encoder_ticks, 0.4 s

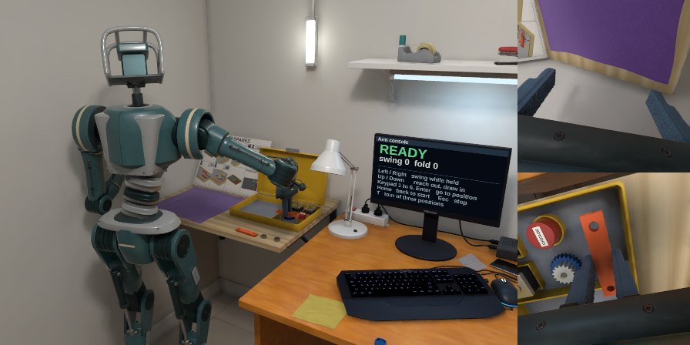R joints 5 66 -19 96 65 -80 -60, 369 -458 66, 0 0 -100, -96 28 0, 21. L joints -2 4 -4 129 7 -92 69, 428 196 146, 56 -11 -82, -71 45 -54, 110. Torso joints 468. Base. Camera -1352 -874 813, 91 28 -31, 29 -96 -2
2100,2800,1835,3146,2782,1135,1364,21,2030,2092,2003,3513,2131,997,2833,110,468,0,0,2048

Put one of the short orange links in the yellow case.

2102,2800,1834,3141,2781,1135,1361,10,2030,2092,2003,3513,2131,997,2833,110,468,0,0,2048
